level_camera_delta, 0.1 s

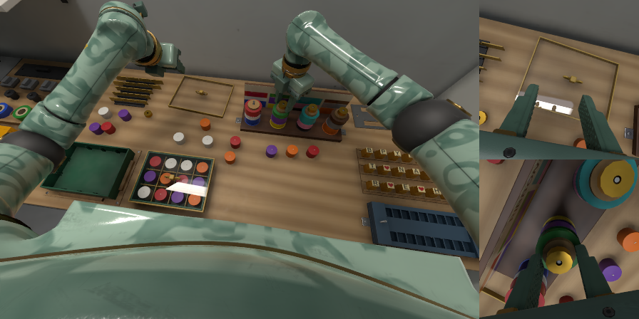R 137 456 413, -1 100 -1, 59 0 -80, 37. L -199 387 485, 9 82 57, 99 -1 -14, 47. Base. Camera 568, 0 90 43, 100 0 0

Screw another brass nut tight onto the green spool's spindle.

R500501500501442500500 L500500500 B500500500
